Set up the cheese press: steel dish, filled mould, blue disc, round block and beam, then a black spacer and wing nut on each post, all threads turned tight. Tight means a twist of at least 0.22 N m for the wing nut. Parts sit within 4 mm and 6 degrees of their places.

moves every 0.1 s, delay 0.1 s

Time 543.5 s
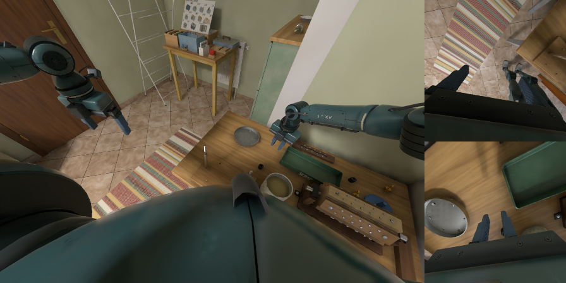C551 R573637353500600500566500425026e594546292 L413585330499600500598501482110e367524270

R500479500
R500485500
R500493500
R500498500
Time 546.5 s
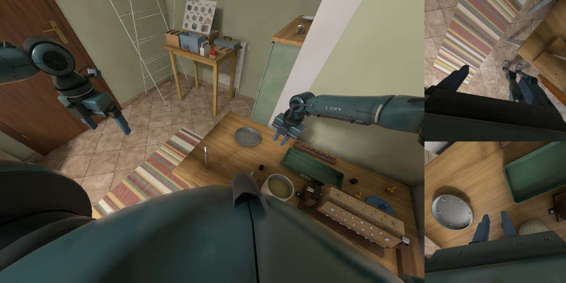C551 R573629353500600500566500425026e597541291 L413585330499600500598501482110e367524270

hold
hold
hold
hold
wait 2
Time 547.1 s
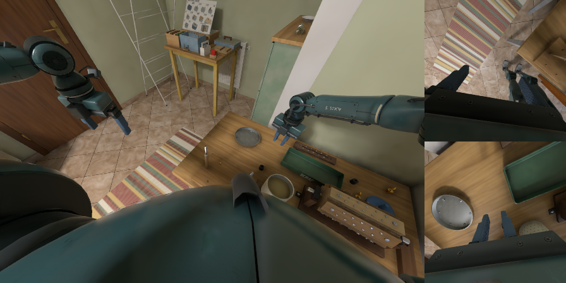C551 R573629353500600500566500425026e597541291 L413585330499600500598501482110e367524270

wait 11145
B500501502
B500504513
B500508526
B500510532
B501508523
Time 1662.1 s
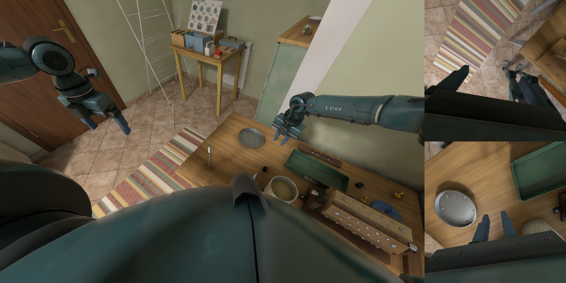C551 R573629353499600500566501425026e596541291 L413585330499600500598501482110e367524270

hold
hold
hold
hold
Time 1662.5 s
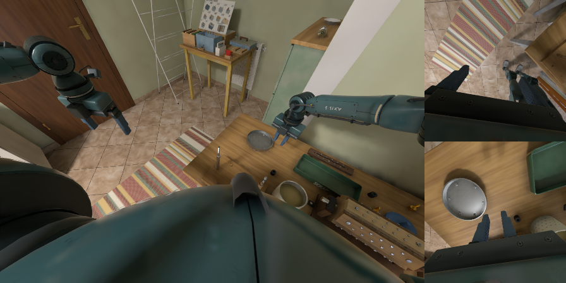C551 R573629353500600500566500425026e597541291 L413585330499600500598501482110e367525270

hold
hold
hold
hold
